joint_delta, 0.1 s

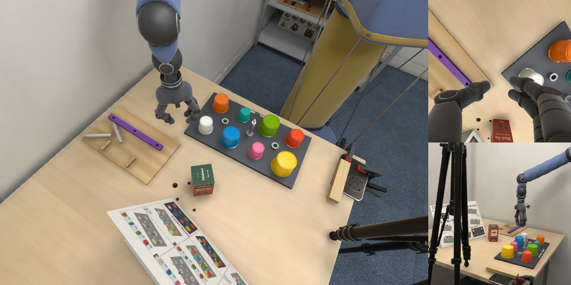R joints 64 102 -94 109 -61 -1 -14, 360 -766 115, -2 5 -100, -33 94 6, 37, tips 0 -30 176, 15 29 178, -15 29 178. Torso joints 771. Base. Camera 831 -668 783, -49 4 -87, -4 100 7

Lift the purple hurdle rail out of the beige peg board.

R475488510428514514309500t500500500i500500500m500500500 B500500500
